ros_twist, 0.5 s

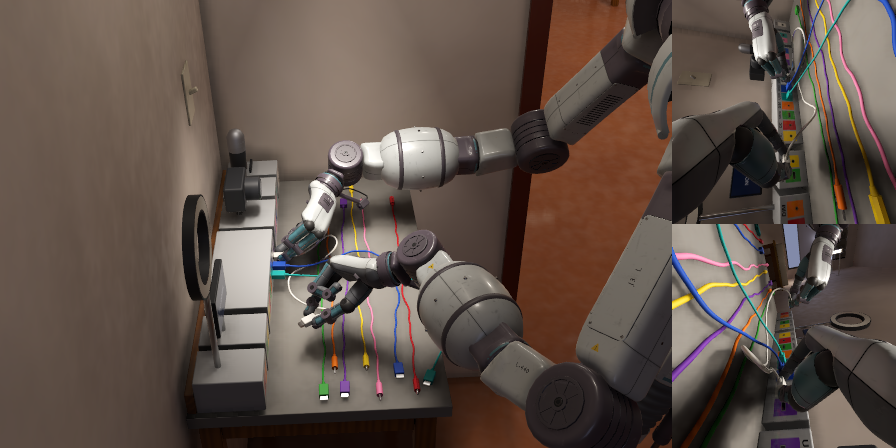R 767 -60 44, 68 37 -64, -26 93 27, 0, tips 16 44 152, 25 74 155, 9 56 78. L 637 171 83, 60 48 -64, -69 71 -11, 3, tips 18 -41 153, 24 -75 155, 9 -56 79. Base. Camera 327 1274 1084, 19 -80 -57, -98 -21 -4

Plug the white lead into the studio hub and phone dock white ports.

right_twist: {linear: {x: -0.018, y: -0.003, z: 0.007}, angular: {x: 0.00, y: 0.00, z: 0.00}}
right_gripper: {position: 0.003}
right_thumb: {thumb_x: -0.014, thumb_y: -0.062, thumb_z: 0.021}
right_index: {index_x: -0.010, index_y: 0.061, index_z: 0.026}
right_middle: {middle_x: 0.000, middle_y: 0.000, middle_z: 0.000}
left_twist: {linear: {x: 0.000, y: 0.001, z: -0.001}, angular: {x: 0.00, y: 0.00, z: 0.00}}
left_gripper: {position: 0.000}
left_thumb: {thumb_x: 0.000, thumb_y: 0.000, thumb_z: 0.000}
left_index: {index_x: 0.000, index_y: 0.000, index_z: 0.000}
left_middle: {middle_x: 0.000, middle_y: 0.000, middle_z: 0.000}
cmd_vel: {linear: {x: 0.000, y: 0.000}, angular: {z: 0.000}}
